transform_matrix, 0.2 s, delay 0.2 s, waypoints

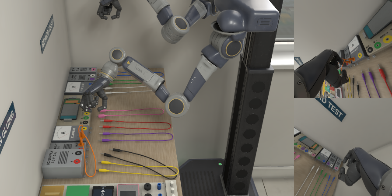R 537 -117 340, 0 0 -100, 100 0 0, 6, tips 17 32 106, 18 62 108, 6 43 74, -10 40 66, -21 39 60. L 582 284 119, -11 52 -85, -95 -30 -6, 10, tips 18 -29 106, 18 -65 108, 6 -43 74, -10 -40 66, -21 -39 60. Base. Camera 422 1518 999, -3 -83 -55, -100 3 1
right matrix: 0.000 1.000 -0.002 0.537 1.000 0.000 -0.002 -0.117 -0.002 -0.002 -1.000 0.340; gripper: 0.006; thumb: 0.017 0.032 0.106; index: 0.018 0.062 0.108; middle: 0.006 0.043 0.074; ring: -0.010 0.040 0.066; little: -0.021 0.039 0.060
left matrix: 0.286 -0.951 -0.114 0.582 -0.798 -0.303 0.521 0.284 -0.530 -0.058 -0.846 0.119; gripper: 0.010; thumb: 0.018 -0.029 0.106; index: 0.018 -0.065 0.108; middle: 0.006 -0.043 0.074; ring: -0.010 -0.040 0.066; little: -0.021 -0.039 0.060
base: 0.000 0.000 0.000

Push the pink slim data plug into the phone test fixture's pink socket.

right matrix: 0.000 1.000 -0.001 0.537 1.000 0.000 -0.001 -0.116 -0.001 -0.001 -1.000 0.340; gripper: 0.007; thumb: 0.017 0.031 0.106; index: 0.017 0.062 0.108; middle: 0.006 0.043 0.075; ring: -0.010 0.041 0.066; little: -0.020 0.039 0.060
left matrix: 0.581 -0.802 -0.138 0.566 -0.765 -0.596 0.244 0.254 -0.278 -0.036 -0.960 0.120; thumb: 0.018 -0.029 0.107; index: 0.018 -0.064 0.108
